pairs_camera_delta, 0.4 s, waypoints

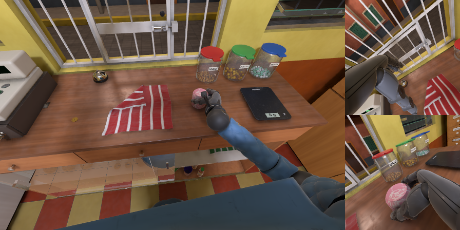R 134 -84 650, -49 -20 85, 81 -46 36, 77, tips 17 3 124, 29 102 125, 6 90 125, -16 90 121. L -165 -339 299, 0 62 78, 18 77 -61, 96, tips 17 13 122, 29 -106 123, 6 -107 125, -18 -107 121. Camera 1432, 0 -62 -78

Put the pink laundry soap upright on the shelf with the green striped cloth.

R: position x=+0 y=+0 z=+0 grip=-6 thumb thumb_x=+0 thumb_y=+7 thumb_z=+0 index index_x=+0 index_y=-3 index_z=+1 middle middle_x=+0 middle_y=-5 middle_z=+0 ring ring_x=+0 ring_y=+0 ring_z=+0 | L: position x=+0 y=+0 z=+0
